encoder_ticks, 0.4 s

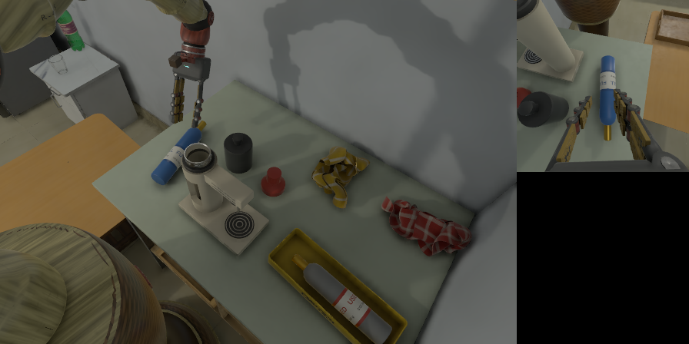R joints -28 49 28 56 2 77 4, 552 292 136, -46 -20 -87, -39 92 -1, 46. Torso joints 297. Camera 219 -325 801, 42 40 -81, 71 -71 2
1729,2600,2363,2686,2075,2926,2096,46,297

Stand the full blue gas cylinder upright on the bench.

1720,2611,2362,2679,2097,2918,2122,46,297
